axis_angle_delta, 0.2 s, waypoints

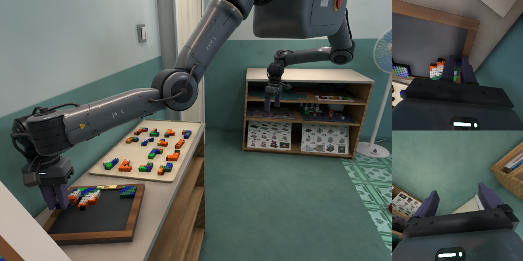R 267 -379 29, 0 0 -100, 0 100 0, 94. L 216 755 60, 0 0 -100, 65 76 0, 19. Base. Camera -403 839 481, 67 -62 -40, -69 -72 -2

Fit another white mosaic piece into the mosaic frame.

right position: 0.0 0.0 0.0
left position: -0.1 0.0 -0.7; rotation: 0.22 0.33 0.92 0.1; gripper: 0.9
base: 0.0 0.0 0.0
